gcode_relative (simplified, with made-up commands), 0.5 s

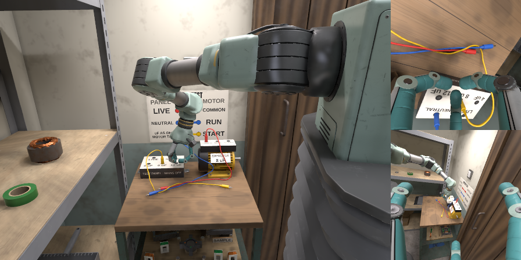R 449 -156 519, 3 100 -9, 95 -6 -29, 142, tips 0 -82 147, 71 41 147, -71 41 147. L 419 551 96, -16 23 -96, -93 29 22, 14, tips 0 14 132, 13 -8 132, -13 -8 132. Base. Camera -415 251 558, 91 24 -35, 25 -97 -2

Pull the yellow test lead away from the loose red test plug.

T2 G91 G1 X-25.3 Y0.5 Z-36.8 A-2.8 B9.4 C-7.3 S13.8
